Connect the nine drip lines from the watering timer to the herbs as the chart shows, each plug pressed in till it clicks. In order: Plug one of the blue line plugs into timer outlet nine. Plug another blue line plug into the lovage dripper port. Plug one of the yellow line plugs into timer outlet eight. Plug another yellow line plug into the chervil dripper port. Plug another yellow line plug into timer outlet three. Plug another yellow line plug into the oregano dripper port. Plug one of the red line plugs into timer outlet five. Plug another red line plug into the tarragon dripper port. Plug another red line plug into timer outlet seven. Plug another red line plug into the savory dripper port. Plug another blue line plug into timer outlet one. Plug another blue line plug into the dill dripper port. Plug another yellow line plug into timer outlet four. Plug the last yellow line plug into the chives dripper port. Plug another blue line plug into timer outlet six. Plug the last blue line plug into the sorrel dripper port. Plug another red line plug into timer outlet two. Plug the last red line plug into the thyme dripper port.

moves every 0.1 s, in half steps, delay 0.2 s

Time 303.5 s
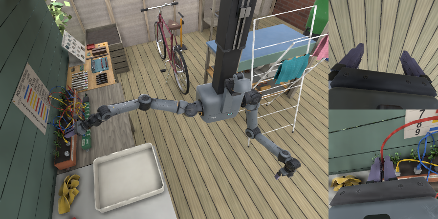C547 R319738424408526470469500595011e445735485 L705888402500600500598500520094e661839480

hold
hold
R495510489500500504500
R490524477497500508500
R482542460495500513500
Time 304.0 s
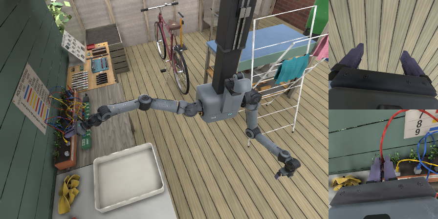C547 R318740423408525470469500595011e445735485 L705888402500600500598500520094e661839480

R473556451494500517500
R469562450494500515500
R468556458497502512500
R473544473499502508500
R479534488500500504500
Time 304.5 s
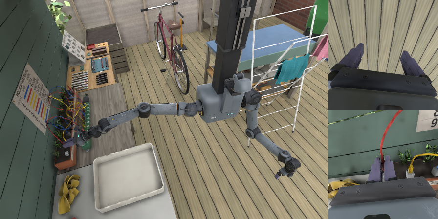C547 R311755411406512469469500595011e443748471 L705888402500600500598500520094e661839480

R488524499
R496518502
R498508502
hold
hold
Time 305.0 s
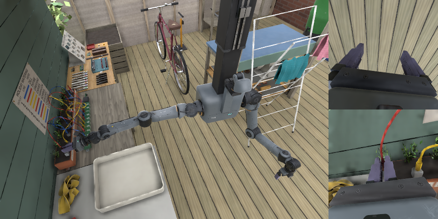C547 R308759410406511469469500595011e444754462 L705888402500600500598500520094e661839480

hold
R502502500
R504508500
R502510500
R500510500
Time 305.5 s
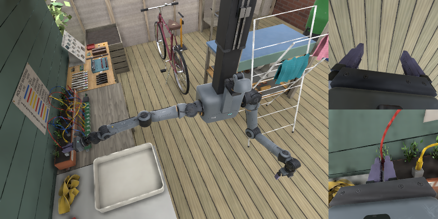C547 R309760410405511469469500595011e443754464 L705888402500600500598500520094e661839480

R502514502
R504520502
R504528502
R506532501
R508534501
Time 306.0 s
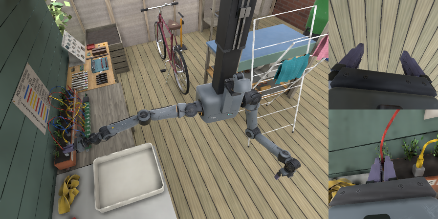C547 R309763410405509469469501595011e443753466 L705888401500600500598500520094e661839480

R508532503
hold
hold
hold
R504516500502500496500
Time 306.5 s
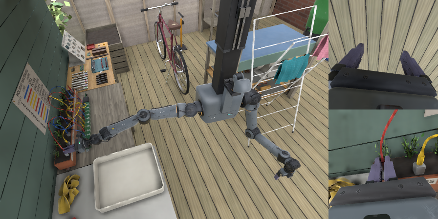C547 R309763410405508469469501595011e443753467 L704888401500600500598500520094e661839480

R502506500500500498510
R500504502
hold
R500504502502502498500
hold
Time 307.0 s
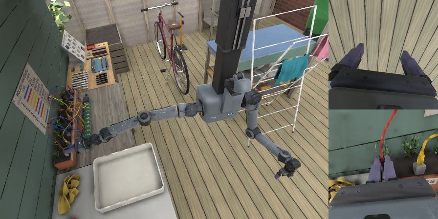C547 R309763410405507468468502595011e443755465 L705888402500600500598500520094e661839480

hold
R502500500
R508494499
R516490504
R531478513
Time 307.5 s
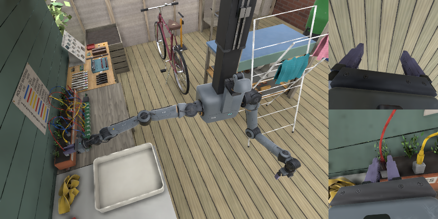C547 R310763410405508469469501595021e443753467 L705888402500600500598500520094e661839480

R548462521
R565450533500502498500e511434604
R576448542500506496500
R584460559501512492500
R587476574501516490500
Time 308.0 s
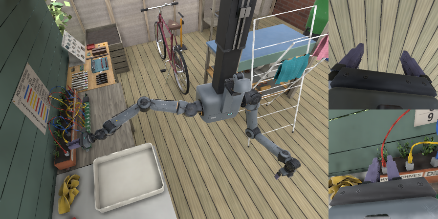C547 R326752419404510473473502596021e445737491 L705888402500600500598500520094e661839480

R583488585501518490500
R576498595503520488500
R557510605503520488500e534494576
R536518612501518490500e533502570
R517526621501518490500e534502562
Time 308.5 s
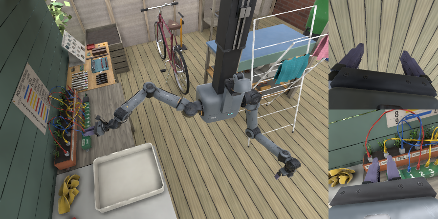C547 R346751445402519490490502599021e455729516 L705888402500600500598500520094e661839480

R507530621503518490500e532506556
R504524595503514492500e526504541
R501516564501508494500e517510530
R500512552500506496500e508550537
R501512550500508496500e500606542
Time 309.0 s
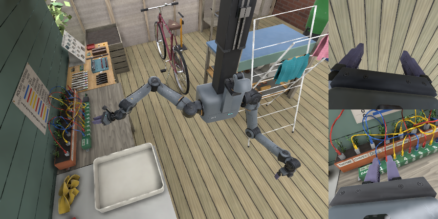C547 R348757470403526501502501600021e462730530 L705888402500600500598500520094e661839480

R501512544e494624534
R502510536500504498500e496602520
R502506520500504498500e500556504
Re498518498
R498498498
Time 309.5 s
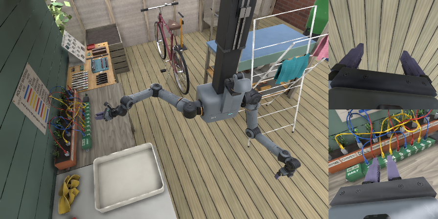C547 R349760480404528506506500600021e462755537 L705888402500600500598500520094e661839480

hold
hold
hold
hold
hold
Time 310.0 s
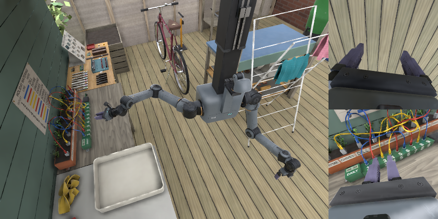C547 R348760480404528506507500600021e462755537 L705888402500600500598500520094e661839480

hold
hold
hold
hold
hold
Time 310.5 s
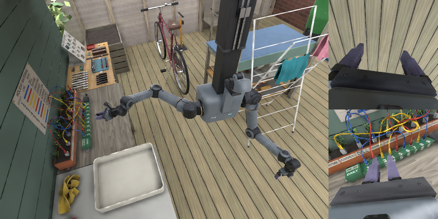C547 R348760480404528506507500600021e462755537 L705888402500600500598500520094e661839480

hold
hold
hold
hold
hold
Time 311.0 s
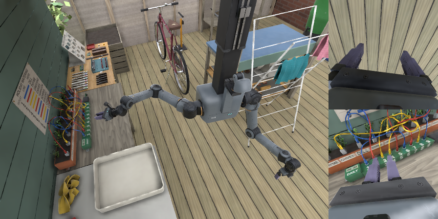C547 R348760480404528506507500600021e462755537 L705888402500600500598500520094e661839480

done
